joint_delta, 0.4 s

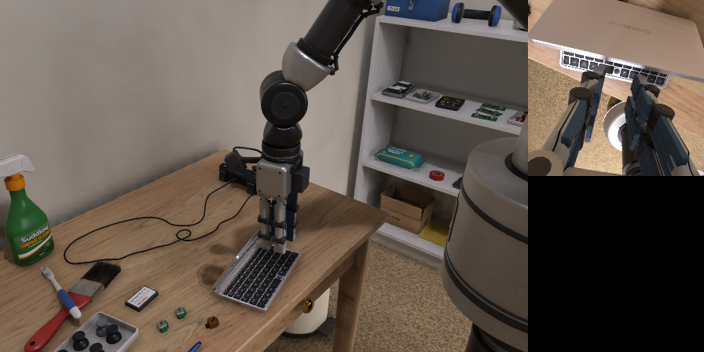R joints -42 45 104 0 32 28, 385 321 871, 0 0 -100, 25 -97 0, 30. Torso joints 76. Camera -28 873 1362, 55 -68 -48, -77 -64 1

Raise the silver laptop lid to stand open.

R518520429500551483500
